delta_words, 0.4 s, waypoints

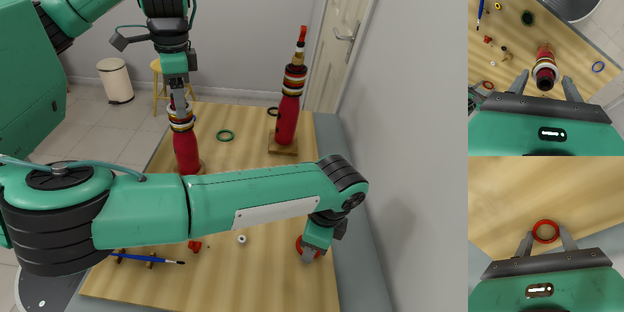R 170 518 268, 1 100 0, 42 -1 91, 55. L -119 301 492, -1 100 0, -24 0 97, 70. Base. Camera 542, 0 69 73, 100 -1 0

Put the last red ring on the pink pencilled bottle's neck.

R left 2 up 9 away 2 close 10 L right 4 up 25 away 4 B500500500
